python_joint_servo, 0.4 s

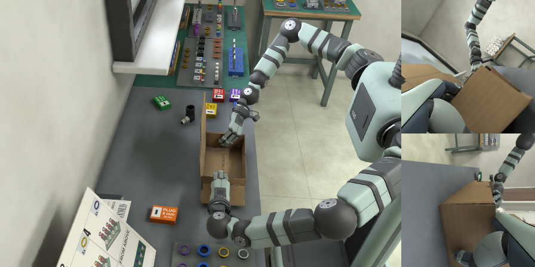R joints 103 44 40 105 -11 -3 -135, 526 -92 27, 58 21 -79, -8 98 20, 5, tips 11 28 104, 18 45 105, 4 45 106, -11 47 102. L joints 85 44 56 66 -25 -63 -95, 531 157 52, 0 -62 -79, -1 78 -62, 81, tips 12 11 103, 18 -89 104, 3 -89 105, -11 -90 102. Torso joints 655. Base. Camera 585 909 936, 2 -76 -66, -100 -6 3
right.servo_j([1.800, 0.760, 0.701, 1.840, -0.196, -0.050, -2.361])
right.gripper.move(0.005)
right.move_thumb(0.011, 0.028, 0.104)
right.move_index(0.018, 0.045, 0.105)
right.move_middle(0.004, 0.045, 0.106)
right.move_ring(-0.011, 0.047, 0.102)
left.servo_j([1.479, 0.777, 0.975, 1.160, -0.435, -1.101, -1.665])
left.gripper.move(0.081)
left.move_thumb(0.012, 0.011, 0.103)
left.move_index(0.018, -0.089, 0.104)
left.move_middle(0.003, -0.089, 0.105)
left.move_ring(-0.011, -0.090, 0.102)
torso.move(0.655)
base.move(0.000, 0.000, 0.000)

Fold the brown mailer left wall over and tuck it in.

right.servo_j([1.764, 0.753, 0.696, 1.816, -0.218, -0.046, -2.388])
right.gripper.move(0.000)
right.move_thumb(0.014, 0.039, 0.101)
right.move_index(0.017, 0.037, 0.102)
right.move_middle(0.004, 0.040, 0.104)
right.move_ring(-0.011, 0.044, 0.101)
left.servo_j([1.523, 0.779, 0.984, 1.219, -0.428, -1.064, -1.630])
left.move_ring(-0.011, -0.091, 0.102)
torso.move(0.654)
